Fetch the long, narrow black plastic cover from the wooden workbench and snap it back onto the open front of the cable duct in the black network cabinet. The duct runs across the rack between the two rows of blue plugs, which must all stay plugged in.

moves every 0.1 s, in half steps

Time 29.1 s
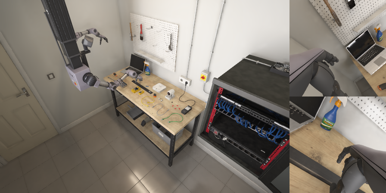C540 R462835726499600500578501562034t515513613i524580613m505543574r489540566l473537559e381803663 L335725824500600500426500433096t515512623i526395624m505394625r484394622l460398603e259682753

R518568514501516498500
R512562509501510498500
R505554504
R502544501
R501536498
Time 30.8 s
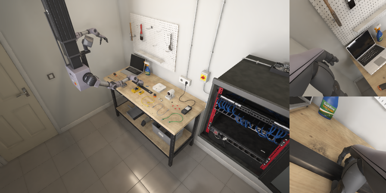C540 R465854728500600500583500556027t515517608i523575609m505543574r489540566l473537559e382801663 L335725824500600500426500433096t515512623i526395624m505394625r484394622l460398603e259682753

Rt501515497i499489496m500500498r500500498l500500498
Rt502524493i498480491m500500497r500500497
Rt503527491i498476489m500500497r500500497l500500497
R498498499m500500497r500500497
R498490499i498475489m500500497r500500497l500500498
R498482499m500500497r500500497l500500498
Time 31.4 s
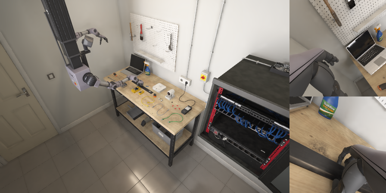C540 R465854728500600500583500556024t514521609i523575609m505544570r489540562l473537556e382801663 L335725824500600500426500433096t515512623i526395624m505394625r484394622l460398603e260682753

R500474500t504526489i498475488m500500497r500501497l500500498
R502468501
R502458501t505526489m500500497r500501497l500501498
R500444500
R500428500m500500497r500501498l500501498
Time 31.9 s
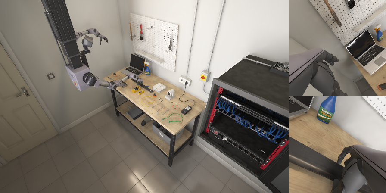C540 R465845728500600500583500556024t514521609i523575609m505544565r488542557l473538553e382801664 L335725824500600500426500433096t515512623i526395624m505394625r484394622l460398603e259682753

R498414495501500498500
R494400489504500495500
R489398479511500487500m500501499r500501500l500501499
R484404470519500478500
R480408464523500473500
